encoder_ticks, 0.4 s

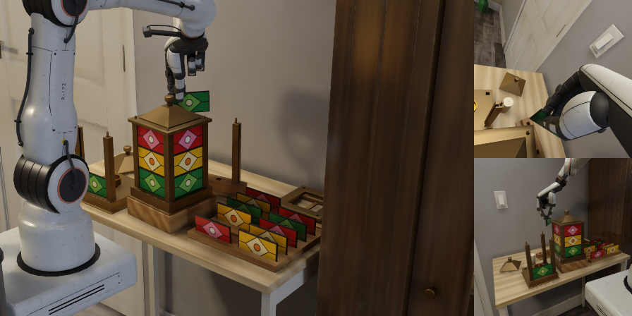R joints -7 1 105 22 61 -85, 574 189 290, 4 3 -100, 53 84 5, 0, tips 21 56 177, 33 77 178, 8 76 178, -15 61 79, -31 59 72. Torso joints 477. Base. Camera -649 -1172 850, 68 63 -38, 69 -73 1
1967,2063,3240,2294,2742,1077,0,21,56,177,33,77,178,8,76,178,-15,61,79,-31,59,72,477,0,0,2048

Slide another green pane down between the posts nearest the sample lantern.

1920,2002,3300,2286,2922,822,0,22,73,171,31,68,175,8,67,173,-15,61,79,-31,59,72,477,0,0,2048
